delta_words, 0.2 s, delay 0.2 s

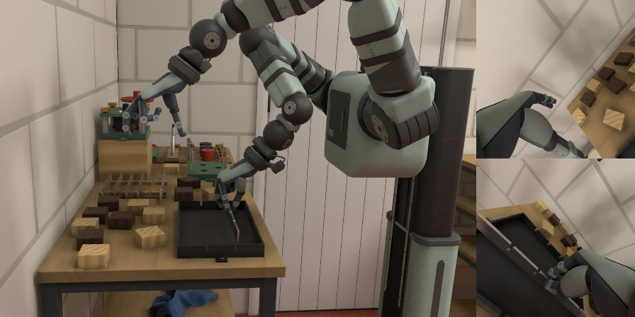R -10 345 1029, -6 100 2, -100 -5 -1, 0, tips 12 32 105, 20 43 106, 5 45 105, -8 36 47. L -153 150 889, 0 100 0, 99 0 11, 81, tips 13 11 103, 20 -89 104, 6 -89 105, -8 -34 56. Base. Camera 404, 1 22 98, 100 -3 0

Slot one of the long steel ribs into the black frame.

R down 2 away 1 cw 1t503512496i498497498m500496498r500500500 L right 0 tipaway 0t500500500i500500500m500500500r500500500 B500500500
